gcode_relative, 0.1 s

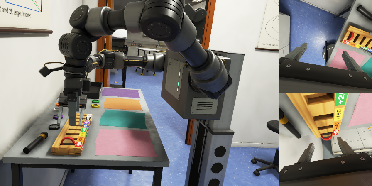R 595 125 102, 6 66 -75, -100 3 -5, 72. L 560 327 212, 0 0 -100, 0 -100 0, 110. Base. Camera 499 1008 464, -19 -95 -25, -98 18 9

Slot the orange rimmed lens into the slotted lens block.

T1 G91 G1 X2.2 Y-18.4 Z2.9 A-2.2 B-1.9 C1.9 S72.3
